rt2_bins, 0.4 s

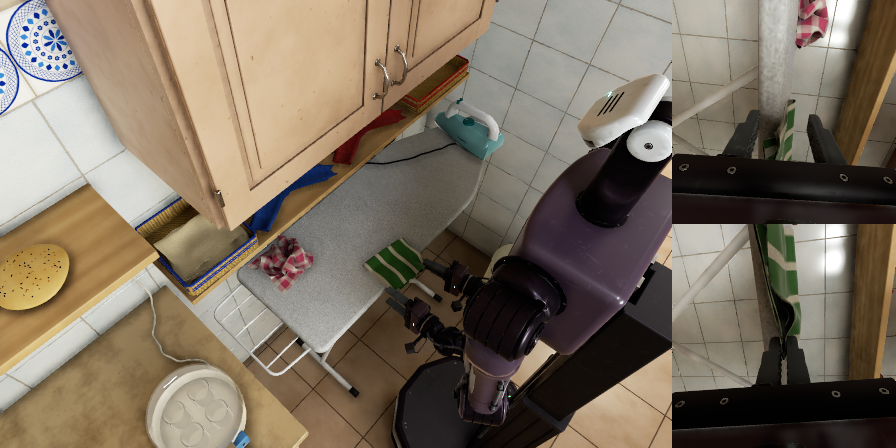R 357 -105 886, 99 9 -10, 10 0 99, 6. L 373 58 886, 99 -5 -10, 10 -1 99, 50. Base. Camera 51 623 2140, 40 -42 -81, -74 -67 -2

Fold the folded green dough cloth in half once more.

0 128 128 128 128 128 128 240 137 123 131 128 128 128 162 128 128 128
